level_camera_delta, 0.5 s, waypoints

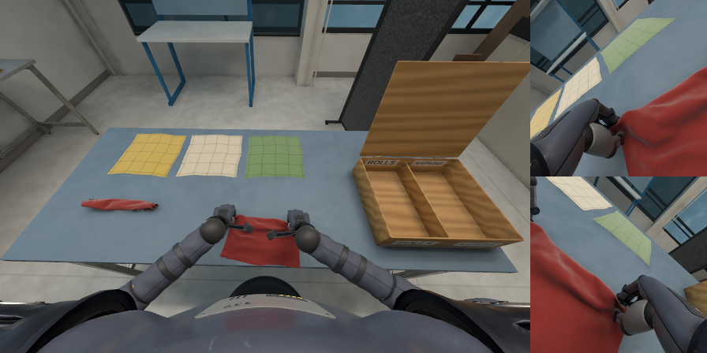R 105 701 253, 0 100 0, 1 0 100, 0, tips 16 44 121, 21 59 124, 4 60 124, -12 57 122, -28 60 109. L -136 701 275, 0 100 0, -1 0 -100, 0, tips 16 -45 121, 21 -59 124, 4 -60 124, -13 -59 122, -28 -61 110. Base. Head 0 54. Camera 715, 0 81 58, 100 0 0

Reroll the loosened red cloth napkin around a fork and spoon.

R500501498500500500499t501508497i499491498m500496499r500498500l500497500 L500501498500500500501t501492497i500509498m500503499r500503500l500504500 B500500500 E500500
